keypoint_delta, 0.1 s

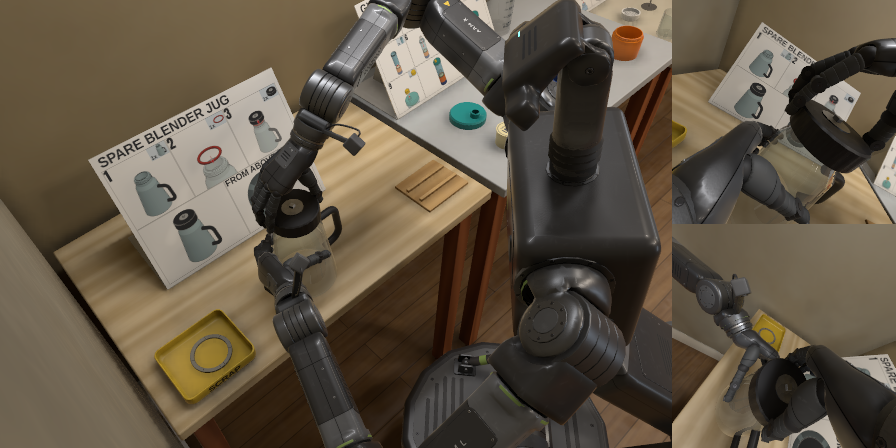R -133 750 701, 1 100 1, -82 1 -57, 93, tips 13 -7 124, 21 102 124, 4 101 125, -12 101 122, -28 101 104. L -139 839 693, 36 36 86, 92 0 -39, 96, tips 15 13 123, 21 -106 124, 4 -105 126, -12 -106 122, -28 -97 106. Base. Camera 940, -6 75 66, 100 8 0

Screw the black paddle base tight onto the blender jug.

R498502497503501454496499544t504532503i499490502m501491500r500500500l500500500 L501501502493499502507499497t499465505i500516504m501516501r501506502l500501500 B500500500
